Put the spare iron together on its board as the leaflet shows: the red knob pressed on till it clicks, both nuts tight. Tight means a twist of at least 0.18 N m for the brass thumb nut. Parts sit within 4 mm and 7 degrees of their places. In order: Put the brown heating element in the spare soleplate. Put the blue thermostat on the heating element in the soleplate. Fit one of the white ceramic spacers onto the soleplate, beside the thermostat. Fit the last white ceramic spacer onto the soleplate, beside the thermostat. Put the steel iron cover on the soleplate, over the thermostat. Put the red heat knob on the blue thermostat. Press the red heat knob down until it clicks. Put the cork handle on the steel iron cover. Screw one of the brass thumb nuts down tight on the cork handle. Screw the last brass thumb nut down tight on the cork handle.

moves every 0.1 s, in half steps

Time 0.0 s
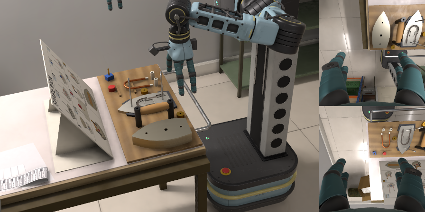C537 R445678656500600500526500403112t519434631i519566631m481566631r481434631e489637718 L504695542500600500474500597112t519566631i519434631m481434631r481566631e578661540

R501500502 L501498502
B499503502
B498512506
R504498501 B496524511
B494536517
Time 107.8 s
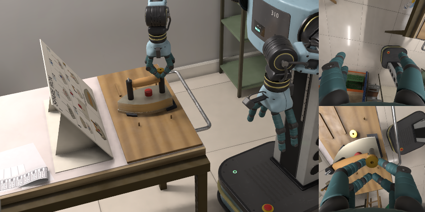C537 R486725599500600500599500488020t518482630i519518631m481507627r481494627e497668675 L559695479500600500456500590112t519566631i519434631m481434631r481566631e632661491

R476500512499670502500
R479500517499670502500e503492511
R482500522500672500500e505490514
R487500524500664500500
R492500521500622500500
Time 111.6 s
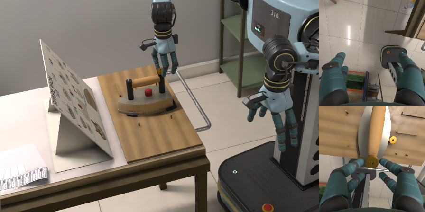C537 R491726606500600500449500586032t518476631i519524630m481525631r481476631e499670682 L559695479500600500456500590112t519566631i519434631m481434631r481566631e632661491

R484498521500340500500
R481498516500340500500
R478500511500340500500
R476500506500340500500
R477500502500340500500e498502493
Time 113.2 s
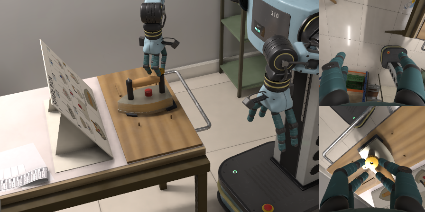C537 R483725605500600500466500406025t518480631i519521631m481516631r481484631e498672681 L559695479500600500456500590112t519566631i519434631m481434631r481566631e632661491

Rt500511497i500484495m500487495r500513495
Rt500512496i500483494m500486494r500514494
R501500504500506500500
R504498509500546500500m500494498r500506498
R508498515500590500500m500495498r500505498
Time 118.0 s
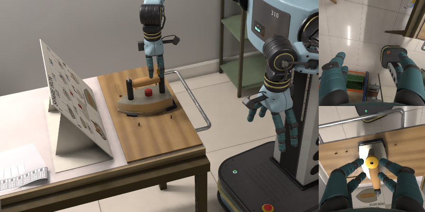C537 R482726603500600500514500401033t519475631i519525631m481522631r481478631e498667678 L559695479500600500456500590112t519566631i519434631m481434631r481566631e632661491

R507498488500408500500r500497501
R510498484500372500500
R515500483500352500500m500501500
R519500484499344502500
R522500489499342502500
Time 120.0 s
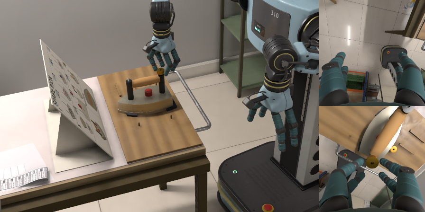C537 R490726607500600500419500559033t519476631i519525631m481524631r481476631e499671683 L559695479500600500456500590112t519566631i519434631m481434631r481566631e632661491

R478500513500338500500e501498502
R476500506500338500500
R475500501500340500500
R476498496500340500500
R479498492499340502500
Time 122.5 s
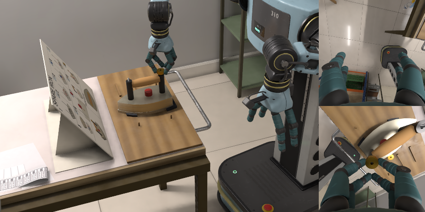C537 R489726608500600500410500543021t518482631i519519631m481506627r481493627e500671684 L559695479500600500456500590112t519566631i519434631m481434631r481566631e632661491

R522498487500660500500
R519498484498660499500
R513500481498660499500
R510500478498660499500e494492476
R504500476500662500500
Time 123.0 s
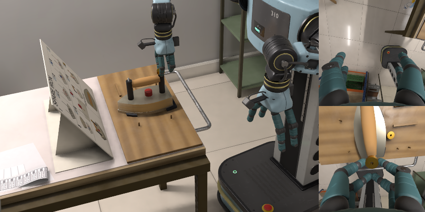C537 R491726604500600500491500600021t518482631i519519631m481506627r481493627e499670681 L559695479500600500456500590112t519566631i519434631m481434631r481566631e632661491

R500498477500662500500
R494500478500660500500
R489500480500660500500
R486498484498660499500
R483498487498660499500e498492485
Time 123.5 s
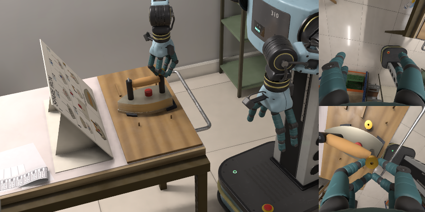C537 R489726600500600500581500558021t518482631i519519631m481506627r481493627e498669677 L559695479500600500456500590112t519566631i519434631m481434631r481566631e632661491

R480500490500660500500i499481493e499490489
R478500496500660500500i499481493e499492489
R477500500500660500500i498481493e500492494
R478498506499660502500i498481493
R478498511499660502500i498481493
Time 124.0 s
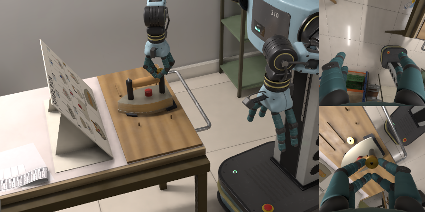C537 R486726600500600500595500470021t518482631i519519631m481506627r481493627e498667675 L559695479500600500456500590112t519566631i519434631m481434631r481566631e632661491

R481500516500660500500i498481493
R485500519500662500500i498481493
R488500522500654500500i498481493
R493498517500614500500i498481493
R497498512500570500500i498481493
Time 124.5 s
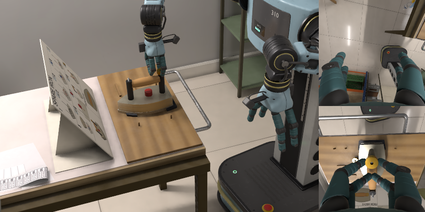C537 R483726603500600500527500404021t518482631i519519631m481506627r481493627e498667678 L559695479500600500456500590112t519566631i519434631m481434631r481566631e632660491

Ri498481493
Ri498481493
Ri498481493
Ri498481493
Ri498481493
Rt500509497i498486495m500497499r500503499
Rt500503499i499495498m500499499r500501499
Rt500499500i500501500m500501500r500499500
Rt500497500i500503500m500503500r500497500
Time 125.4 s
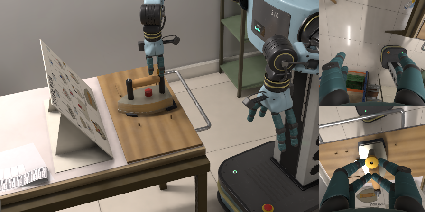C537 R482726603500600500513500401024t518480631i519520631m481507627r481492627e498667678 L559695479500600500456500590112t519566631i519434631m481434631r481566631e632660491

Rt500495500i500505500m500505500r500495500
Rt500494499i500506499m500512502r500489502
R501500502t500497500i500503500m500513503r500488503
Ri500501500m500512503r500489503
R502500501500492500500
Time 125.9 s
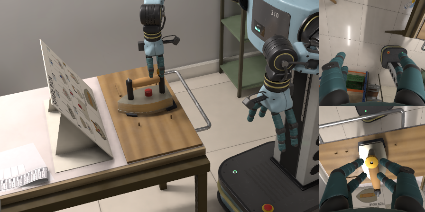C537 R482726603500600500513500401034t518475631i519525631m481521630r481479630e498667678 L559695479500600500456500590112t519566631i519434631m481434631r481566631e632661491

R503500495500454500500m500505501r500496501e499494489
R506500487500408500500
R510498484500370500500
R515498483500352500500
R518498486500344500500
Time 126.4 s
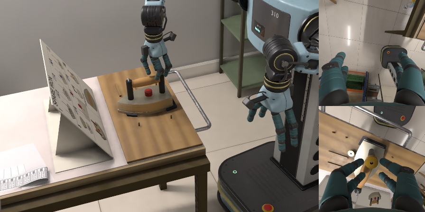C537 R484726601500600500570500428034t518475631i519525631m481524630r481477631e498667676 L559695479500600500456500590112t519566631i519434631m481434631r481566631e632661491

R522500489498342499500
R524500494498340499500
R526500497498340499500e499502496
R526498503499340502500
R525498509499340502500
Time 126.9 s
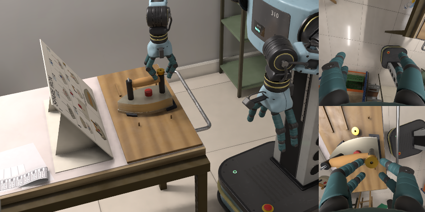C537 R488726599500600500599500513034t518475631i519525631m481524630r481476631e498668675 L559695479500600500456500590112t519566631i519434631m481434631r481566631e632661491

R523498514500340500500
R520500518500340500500
R517500521500340500500
R512500524500340500500e504504522
R507500527500340500500e505504520
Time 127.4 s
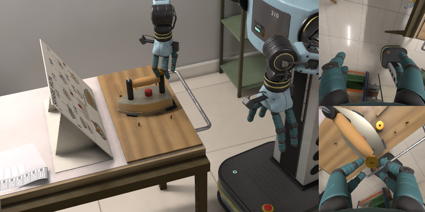C537 R491726603500600500529500596034t518475631i519525631m481524630r481476631e498670679 L559695479500600500456500590112t519566631i519434631m481434631r481566631e632661491

R503498528500340500500e506504524
R497500526500340500500e506504524
R493500525500340500500
R488500522500340500500
R485498519500340500500
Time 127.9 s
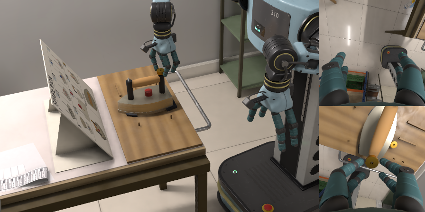C537 R490726607500600500432500574034t518475631i519525631m481524630r481476631e499670683 L559695479500600500456500590112t519566631i519434631m481434631r481566631e632661491

R481498516500340500500
R478500513500340500500
R475500508500340500500e500502500
R475500501500340500500e498500493
R476500496500340500500e497496489
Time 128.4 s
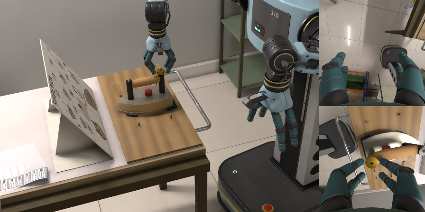C537 R486726608500600500402500479034t518475631i519525631m481524630r481476631e499672684 L559695479500600500456500590112t519566631i519434631m481434631r481566631e632661491

R480498490499340502500
R483498487499338502500
R486498484499346502500t500506500i500494500m500495501r500505501
R491500487500384500500t500502500i500498500m500499500r500501500
Rt500505499i500492498m500493499r500508498
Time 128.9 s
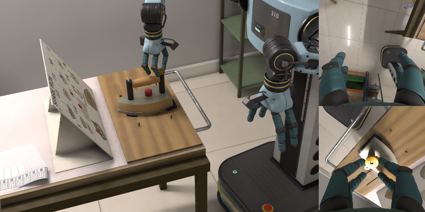C537 R483726606500600500459500409027t518478631i519522631m481522631r481479631e499672681 L559695479500600500456500590112t519566631i519434631m481434631r481566631e632661491

Rt500505500i500495500m500495500r500505500
hold
Rt500499500i500501500m500497501r500503501
Rt500502499i500498499m500499500r500501500
Rt500506498i500491497m500494498r500506498
Rt500510497i500485495m500488495r500512495
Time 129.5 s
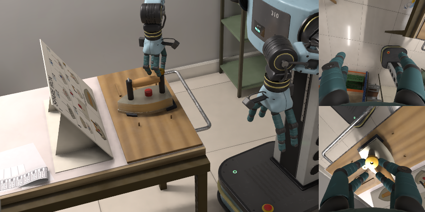C537 R483726605500600500467500406023t518480631i519520631m481517631r481484631e498672680 L559695479500600500456500590112t519566631i519434631m481434631r481566631e632661491

Rt500512496i500483494m500486494r500514494
R501498502500508500500
R504498509500546500500t500512496i500483494
R508498515500590500500m500495498
R514498518500628500500e506494518
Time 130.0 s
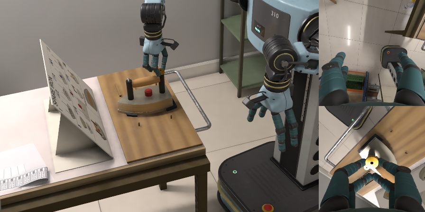C537 R483726606500600500452500412020t518482631i519518631m481507627r481494627e499672681 L559695479500600500456500590112t519566631i519434631m481434631r481566631e632661491

R518498517500648500500
R521498514500656500500
R524498511500660500500
R525500507500660500500
R527498501500660500500e501492502
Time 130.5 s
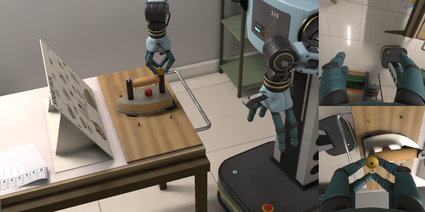C537 R487726608500600500400500492020t518482631i519519631m481507627r481494627e499672684 L559695479500600500456500590112t519566631i519434631m481434631r481566631e632661491

R526498497500660500500
R523498492500660500500
R520500487500660500500
R517498484500660500500
R513500481500662500500
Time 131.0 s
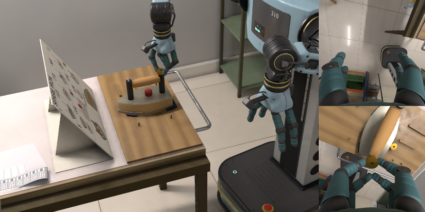C537 R491726606500600500442500581020t518482631i519519631m481507627r481494627e499671682 L559695479500600500456500590112t519566631i519434631m481434631r481566631e632661491

R508500477498662499500e494492476
R504500476498662501500e494492476
R500498477499660502500e495486474
R493498480500660500500
R489498480500660500500
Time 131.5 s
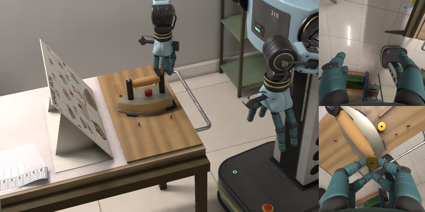C537 R491726602500600500532500595020t518482631i519519631m481507627r481494627e498669678 L559695479500600500456500590112t519566631i519434631m481434631r481566631e632661491

R486498484500660500500
R483498487499660502500
R479500492499660502500
R478500498499660502500e500494494
R477498502498660499500e501494498
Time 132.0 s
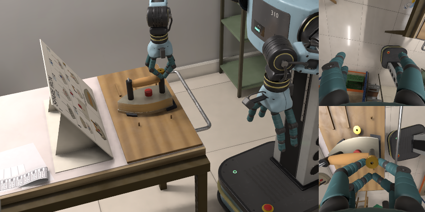C537 R487726599500600500599500511020t518482631i519519631m481507627r481494627e497669675 L559695479500600500456500590112t519566631i519434631m481434631r481566631e632661491

R478498506498660499500e502488501
R478498511498660499500e502492507
R481498516500660500500
R486500521500660500500
R490500522500654500500
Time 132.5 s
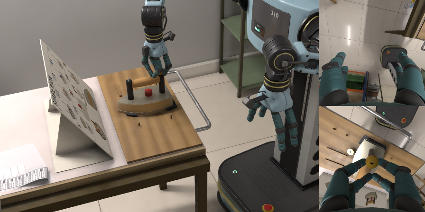C537 R483726601500600500560500420020t518482631i519518631m481507627r481494627e498667677 L559695479500600500456500590112t519566631i519434631m481434631r481566631e632661491

R495498517500616500500
R497498512
hold
hold
hold
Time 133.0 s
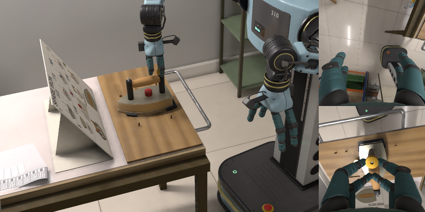C537 R482726603500600500514500401020t518482631i519518631m481507627r481494627e498667678 L559695479500600500456500590112t519566631i519434631m481434631r481566631e632661491

hold
Rt500508497i500486495m500497498r500504498
Rt500503500i500495499m500499500r500501500
Rt500499500i500501500m500501500r500499500
Rt500497500i500503500m500503500r500497500
Rt500495499i500505499m500505500r500495500
Rt500494499i500507499m500512502r500487502
Rt500497500i500503500m500512503r500487503
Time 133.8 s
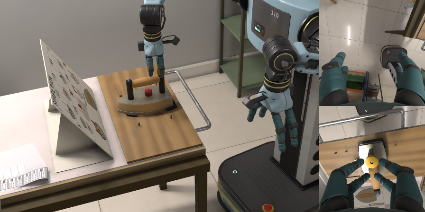C537 R482726603500600500514500401033t518476630i519525631m481515628r481486628e498667678 L559695479500600500456500590112t519566631i519434631m481434631r481566631e632661491

Rm500511503r500489503
R502500501500494500500r500493502
R503500495500454500500m500504501
R507500488500410500500
R510500484500372500500r500498500e496500482
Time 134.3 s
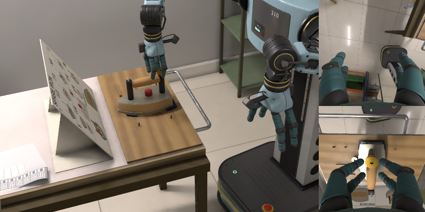C537 R483726602500600500530500405033t518475631i519525631m481523631r481477631e498667678 L559695479500600500456500590112t519566631i519434631m481434631r481566631e632661491

R515500483500352500500m500501500
R519500484500344500500
R522498489500342500500
R524498494500340500500
R525498499500340500500
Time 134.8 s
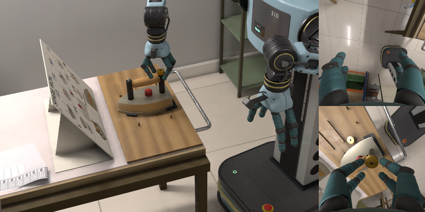C537 R486726599500600500598500482033t518475631i519525631m481524631r481476631e497668675 L559695479500600500456500590112t519566631i519434631m481434631r481566631e632661491

R526498503500340500500e500502506
R525500509500340500500e501502511
R524500513500340500500e502502515
R520500518500340500500e503504519
R517500521500340500500e504504518
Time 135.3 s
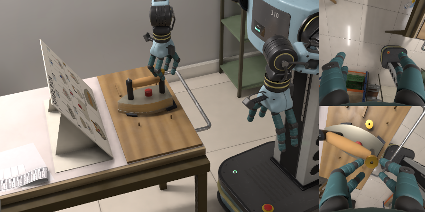C537 R490726601500600500565500576033t518475631i519525631m481524631r481476631e498669677 L559695479500600500456500590112t519566631i519434631m481434631r481566631e632661491

R512500524500340500500
R508500525500340500500
R503498528500342500500
R499498527500340500500
R493498525500340500500
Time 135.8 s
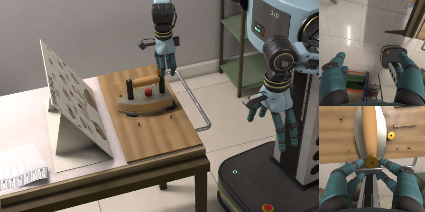C537 R491726605500600500478500598033t518475631i519525631m481524631r481476631e499670681 L559695479500600500456500590112t519566631i519434631m481434631r481566631e632661491

R487500524500340500500e506502518
R482500520500340500500
R481500516500340500500
R478498511500340500500
R478500506500340500500
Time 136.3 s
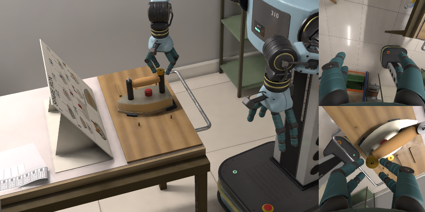C537 R488726608500600500402500520033t518475631i519525631m481524631r481476631e500671684 L559695479500600500456500590112t519566631i519434631m481434631r481566631e632661491

R477500502500340500500
R476500496500340500500e496502491
R477498492500340500500e495500486
R481498487500340500500e494496482
R486500484499348502500t500505500i500494500m500495500r500505500
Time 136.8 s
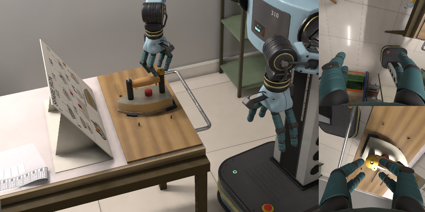C537 R484726607500600500433500426033t518476631i519524631m481524631r481476631e499672683 L559695479500600500456500590112t519566631i519434631m481434631r481566631e632661491

R491498487499386502500t500502500i500497500m500498500r500502500
Rt500508498i500488497m500488497r500512497
Rt500505500i500495500m500496500r500504500
R502500501500488500500i500499501m500497501r500503501
Rt500498501i500502501m500499502r500502502
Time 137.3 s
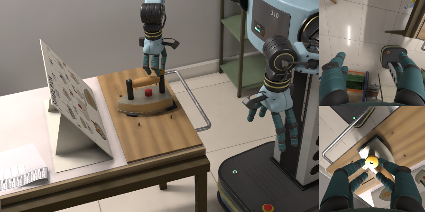C537 R483726605500600500466500406023t518481631i519520631m481517631r481483631e498672681 L559695479500600500456500590112t519566631i519434631m481434631r481566631e632661491

Ri500501500m500497501r500503501
Rt500507498i500488496m500491497r500509497
Rt500517494i500476490m500480491r500519491
Rt500522491i500468484m500474485r500526485
R501498504500508500500m500480488r500520488
